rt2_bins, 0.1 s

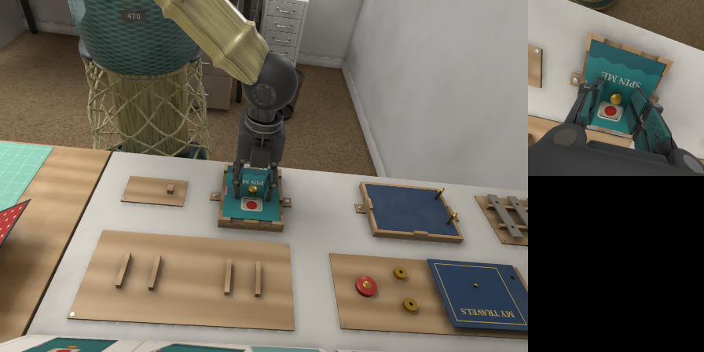R 702 227 43, 0 0 -100, 21 98 0, 46. Camera 1161 79 540, -68 25 -69, 22 97 13

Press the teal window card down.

0 128 129 135 128 128 128 97
